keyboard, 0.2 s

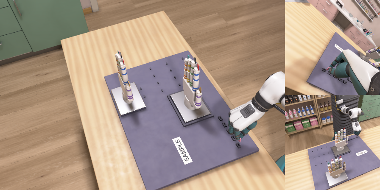R 254 868 528, 0 100 0, -95 0 -31, 0, tips 14 42 124, 16 53 126, 6 44 71, -10 40 63, -21 40 56. Base. Camera 1783, -7 76 65, 100 9 0

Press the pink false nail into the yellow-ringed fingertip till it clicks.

> a11 r27 w23 middle 0 0 -1 ring 0 0 -1 little 0 0 -1
